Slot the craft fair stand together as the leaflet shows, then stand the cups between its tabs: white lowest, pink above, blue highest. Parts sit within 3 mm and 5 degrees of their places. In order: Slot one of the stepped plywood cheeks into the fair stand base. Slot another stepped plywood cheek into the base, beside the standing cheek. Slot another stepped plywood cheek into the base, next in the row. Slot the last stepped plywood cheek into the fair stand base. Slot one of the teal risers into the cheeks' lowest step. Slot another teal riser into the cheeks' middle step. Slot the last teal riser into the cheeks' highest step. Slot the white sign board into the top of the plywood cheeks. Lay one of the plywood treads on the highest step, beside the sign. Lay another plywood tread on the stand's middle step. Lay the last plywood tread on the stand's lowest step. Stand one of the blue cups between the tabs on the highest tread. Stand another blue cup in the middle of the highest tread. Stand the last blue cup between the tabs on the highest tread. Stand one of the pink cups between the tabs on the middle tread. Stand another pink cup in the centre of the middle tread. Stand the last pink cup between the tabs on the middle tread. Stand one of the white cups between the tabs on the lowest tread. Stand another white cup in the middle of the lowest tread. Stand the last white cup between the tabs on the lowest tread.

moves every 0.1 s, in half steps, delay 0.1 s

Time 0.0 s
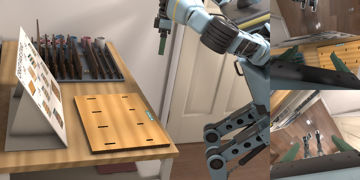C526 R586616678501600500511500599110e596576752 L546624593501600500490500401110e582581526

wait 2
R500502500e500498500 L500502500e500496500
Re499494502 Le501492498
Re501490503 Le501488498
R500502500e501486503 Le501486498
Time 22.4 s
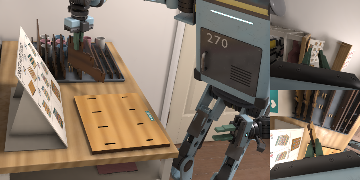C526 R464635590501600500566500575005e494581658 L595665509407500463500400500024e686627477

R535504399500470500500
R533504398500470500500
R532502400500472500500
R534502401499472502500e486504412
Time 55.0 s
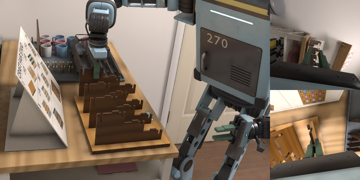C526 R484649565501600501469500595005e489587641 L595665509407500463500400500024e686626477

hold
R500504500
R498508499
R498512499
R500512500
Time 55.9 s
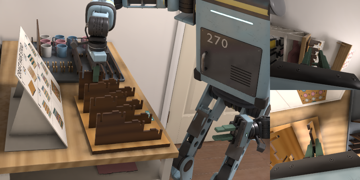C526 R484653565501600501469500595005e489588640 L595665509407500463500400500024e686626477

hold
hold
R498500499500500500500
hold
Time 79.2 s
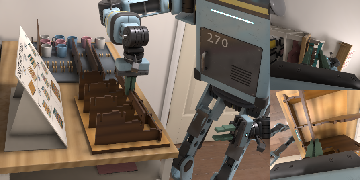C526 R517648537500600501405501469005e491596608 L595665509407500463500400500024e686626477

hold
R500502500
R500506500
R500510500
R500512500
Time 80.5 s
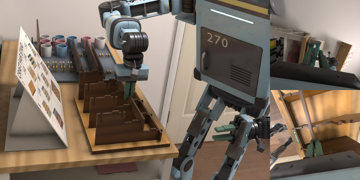C526 R517654537501600501405501469005e492599609 L595665509407500463500400500024e686626477

R500510500
R502512501
R502512501
R500512500
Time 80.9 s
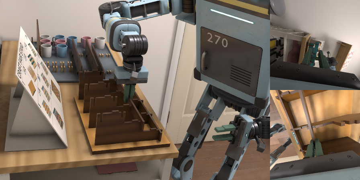C526 R517657537500600501405501469005e492600609 L595665509407500463500400500024e686626477

R500512500
R500510500
R500506500
hold
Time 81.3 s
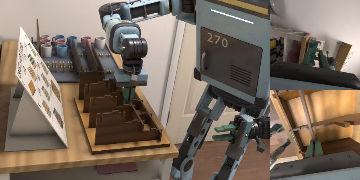C526 R517659537501600501405501469005e493601609 L595665509407500463500400500024e686626477

hold
R499504502500500500515
hold
hold
R500498500
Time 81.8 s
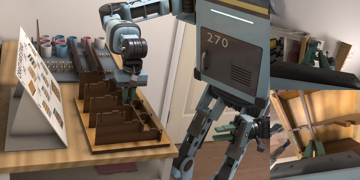C526 R517659537501600501405501469020e493601609 L595665509407500463500400500024e686626477

R500490500
R500468500
R499444506e490468502
R499428524
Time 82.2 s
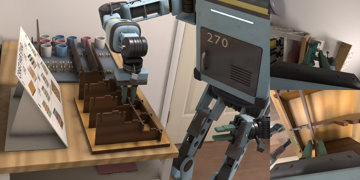C526 R517654537500600501405501469020e491598610 L595665509407500463500400500024e686626477

R498432548
R497466577
R496500598
R496514607501502498500
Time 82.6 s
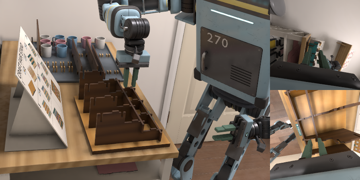C526 R517644550500600501405500469020e489593624 L595665509407500463500400500024e686626477

R494516606
R490516605
R484516604
R478518603500502500500
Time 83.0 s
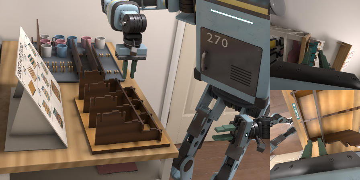C526 R515647573501600501405501470020e492590649 L595665509407500463500400500024e686626477

R472518605
R465516601
R460516598
R456516597502502501500
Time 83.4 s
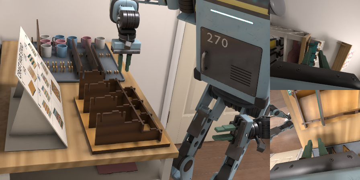C526 R509651595501600500404501471020e502582673 L595665509407500463500400500024e686626477

R453516597
R452516597e560458568
R453516595
R453516595500502500500
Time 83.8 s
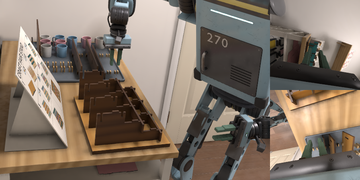C526 R499655616501600500404501472020e514572687 L595665509407500463500400500024e686626477

R453516597
R452516597
R453516595500502500500
R452516597e530486517
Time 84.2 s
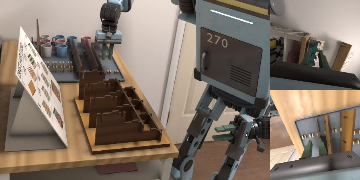C526 R488658637501600500404501473020e524565694 L595665509407500463500400500024e686626477

R457516586e522494513
R468520564e512500508
R481518538
R492510516
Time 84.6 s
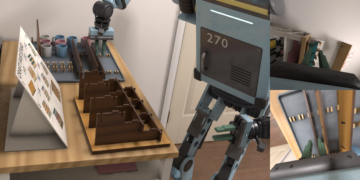C526 R480662653501600499404501474020e527565696 L595664509407500463500400500024e686626477

hold
hold
hold
hold
R500518500
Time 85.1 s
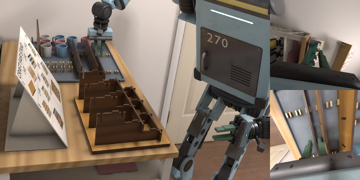C526 R480663654501600500404501474020e527565696 L595665509407500463500400500024e686626477

R500536500
R501544498
R500540500
R500524500
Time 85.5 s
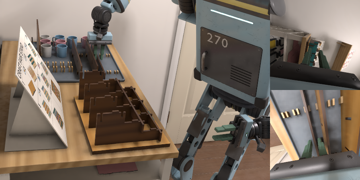C526 R480670654501600500404501474020e523567693 L595665509407500463500400500024e686626477

hold
hold
R500498500500500500480
hold
